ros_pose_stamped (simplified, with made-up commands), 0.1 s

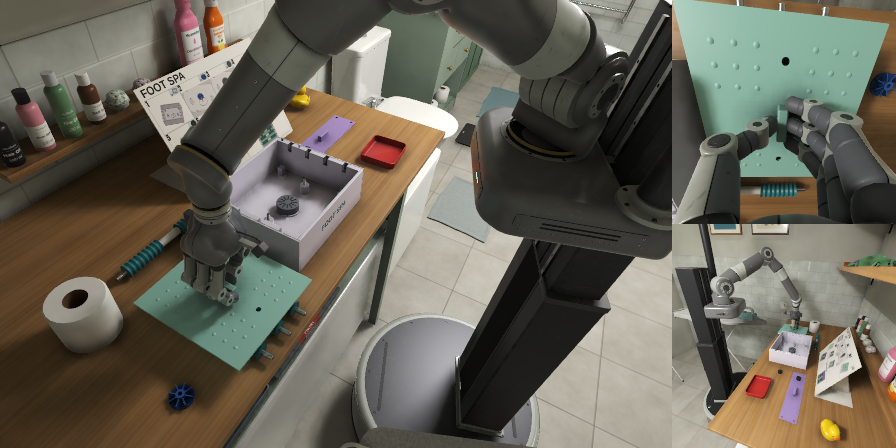R 586 229 83, 1 5 -100, 31 95 5, 9, tips 0 -19 175, 30 10 178, 0 13 177, -30 11 177. Base. Camera 317 683 731, 10 -71 -69, -98 -19 6
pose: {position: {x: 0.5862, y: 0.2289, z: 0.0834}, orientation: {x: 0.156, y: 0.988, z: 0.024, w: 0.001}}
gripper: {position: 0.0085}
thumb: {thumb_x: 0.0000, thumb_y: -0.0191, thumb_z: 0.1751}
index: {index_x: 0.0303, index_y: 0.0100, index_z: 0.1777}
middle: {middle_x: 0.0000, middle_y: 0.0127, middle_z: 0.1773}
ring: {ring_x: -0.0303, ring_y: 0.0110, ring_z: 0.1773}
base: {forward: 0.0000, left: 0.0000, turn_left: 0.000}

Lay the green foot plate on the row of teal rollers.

pose: {position: {x: 0.5863, y: 0.2278, z: 0.0802}, orientation: {x: 0.151, y: 0.988, z: 0.030, w: 0.000}}
gripper: {position: 0.0000}
thumb: {thumb_x: 0.0000, thumb_y: -0.0024, thumb_z: 0.1682}
index: {index_x: 0.0303, index_y: 0.0014, index_z: 0.1741}
middle: {middle_x: 0.0000, middle_y: 0.0041, middle_z: 0.1738}
ring: {ring_x: -0.0303, ring_y: 0.0026, ring_z: 0.1738}
base: {forward: -0.0001, left: 0.0000, turn_left: 0.000}
